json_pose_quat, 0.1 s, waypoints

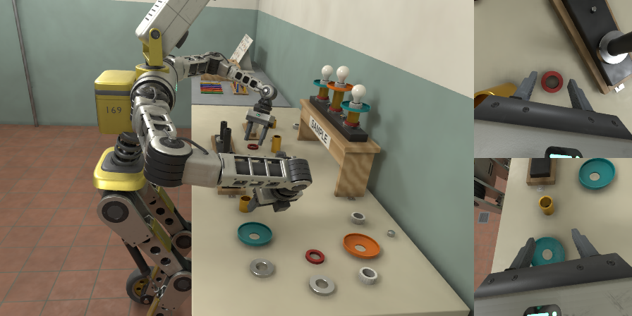R 360 -341 82, -16 60 -78, 97 25 0, 71. L 424 225 36, -27 -26 -93, -70 71 0, 61. Base. Camera 153 -1155 618, 13 89 -43, 99 -12 7
{"right": {"position": [0.360, -0.341, 0.082], "rotation": [0.261, -0.578, -0.747, -0.199], "gripper": 0.071}, "left": {"position": [0.424, 0.225, 0.036], "rotation": [0.177, 0.374, -0.908, 0.071], "gripper": 0.061}, "base": [0.000, 0.000, 0.000]}

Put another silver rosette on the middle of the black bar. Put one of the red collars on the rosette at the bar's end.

{"right": {"position": [0.346, -0.429, 0.064], "rotation": [0.246, -0.582, -0.752, -0.187]}, "left": {"rotation": [0.177, 0.370, -0.909, 0.070]}}
